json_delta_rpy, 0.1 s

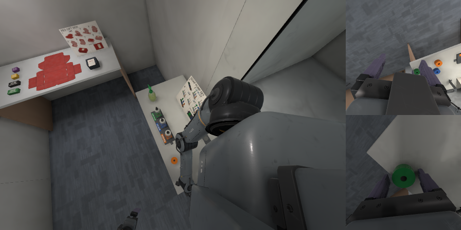R 31 52 26, 0 0 -100, 10 -100 0, 76. L 315 235 314, 0 0 -100, 0 -100 0, 94. Base. Head -80 66. Camera 170 -58 1072, 7 -40 -91, -98 -18 0

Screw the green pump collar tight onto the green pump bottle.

{"right": {"position": {"x": 0.0, "y": -0.2, "z": -2.2}, "grip": 0.76}}
